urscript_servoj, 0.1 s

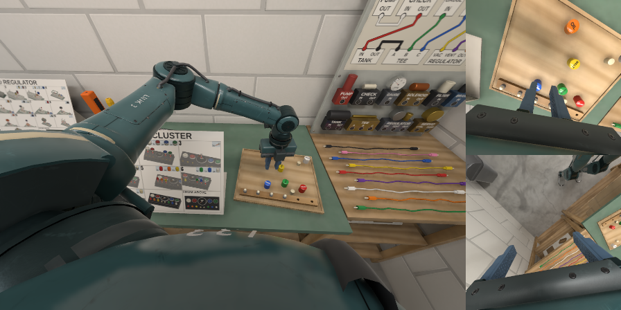R joints 17 121 0 99 122 -102 8, 313 -475 446, 0 0 -100, 0 100 0, 110. L joints 90 25 -110 84 92 -70 -87, 501 112 104, 0 0 -100, 56 -83 0, 25. Torso joints 497. Base. Head 31 47. Camera 97 41 574, 58 35 -73, 52 -86 0
servoj([0.2975, 2.1037, -0.0010, 1.7212, 2.1353, -1.7878, 0.1324]) # right
rq_move(0) # right
servoj([1.5679, 0.4332, -1.9220, 1.4678, 1.6075, -1.2248, -1.5195]) # left
rq_move(196) # left
set_torso([0.497])
set_base([0.000, 0.000, 0.0000])
set_head([0.5415, 0.8213])

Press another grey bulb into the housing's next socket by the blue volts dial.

servoj([0.3057, 2.0970, -0.0110, 1.7317, 2.1295, -1.7824, 0.1369]) # right
servoj([1.5415, 0.3347, -1.9331, 1.4956, 1.5719, -1.1966, -1.4422]) # left
set_torso([0.501])
set_base([0.000, 0.000, 0.0002])
set_head([0.5397, 0.8200])
